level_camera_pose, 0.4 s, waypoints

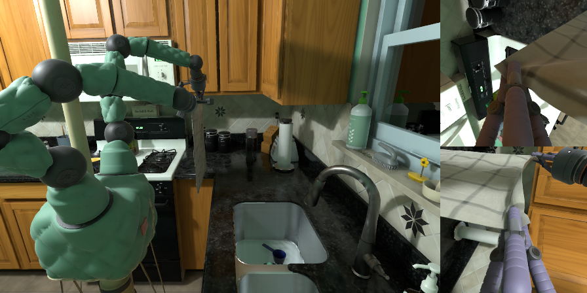R -127 141 1052, 6 24 97, -56 -80 23, 4. L -118 142 1382, 1 78 63, 49 54 -69, 4. Camera 842, -1 30 95, 100 2 0
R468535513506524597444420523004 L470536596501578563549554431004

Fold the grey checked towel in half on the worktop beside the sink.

R468535513506524597444420523000 L471536596501578563548554431000
